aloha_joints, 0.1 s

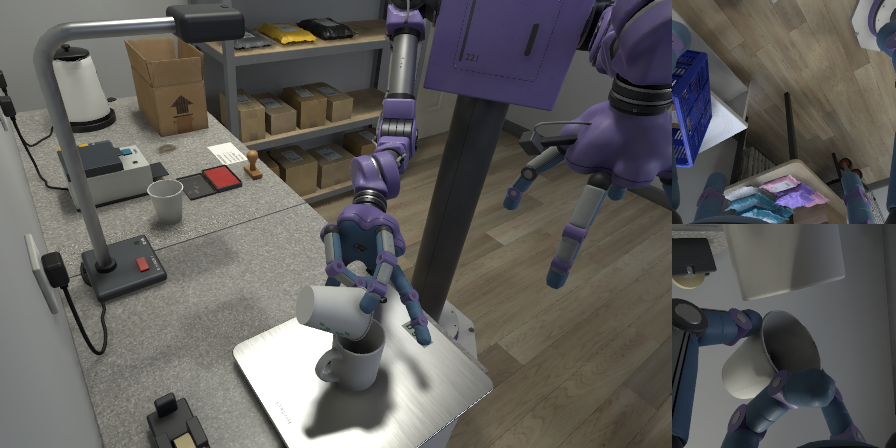R joints 31 -9 78 12 -40 -31, 899 -142 174, 96 13 -26, 15 55 82, 63, tips 0 -40 178, 139 0 161, 0 43 180, 26 0 113. L joints 91 -11 16 57 -153 138, 760 145 311, -10 14 -99, -42 -90 -8, 195, tips 0 110 179, 110 0 179, 0 -110 179, -110 0 179. Camera 1323 -65 642, -78 -20 -60, -30 95 8
[1.588, -0.197, 0.287, 0.994, -2.662, 2.406, 1.00, 0.000, 0.110, 0.179, 0.110, 0.000, 0.179, 0.000, -0.110, 0.179, -0.110, 0.000, 0.179, 0.538, -0.166, 1.356, 0.202, -0.696, -0.546, 0.32, 0.000, -0.040, 0.178, 0.139, 0.000, 0.161, 0.000, 0.043, 0.180, 0.026, 0.000, 0.113]

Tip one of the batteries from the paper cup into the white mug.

[1.588, -0.197, 0.287, 0.993, -2.662, 2.406, 1.00, 0.000, 0.110, 0.179, 0.110, 0.000, 0.179, 0.000, -0.110, 0.179, -0.110, 0.000, 0.179, 0.509, -0.151, 1.337, 0.283, -0.557, -0.832, 0.25, 0.000, -0.030, 0.175, 0.139, 0.000, 0.161, 0.000, 0.030, 0.176, 0.026, 0.000, 0.113]
